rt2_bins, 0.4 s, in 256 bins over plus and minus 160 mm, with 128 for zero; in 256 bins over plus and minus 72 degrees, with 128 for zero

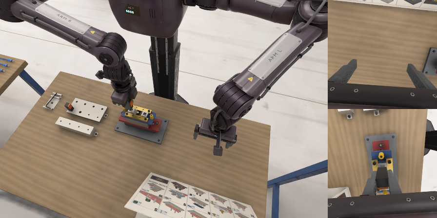R 378 10 196, 0 -1 -100, -100 1 0, 21. L 423 362 172, 0 0 -100, 1 -100 0, 110. Base. Camera 709 287 857, -46 -18 -87, -31 95 -3

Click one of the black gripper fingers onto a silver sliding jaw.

0 127 129 119 128 128 128 254 128 128 128 128 128 128 0 128 128 128
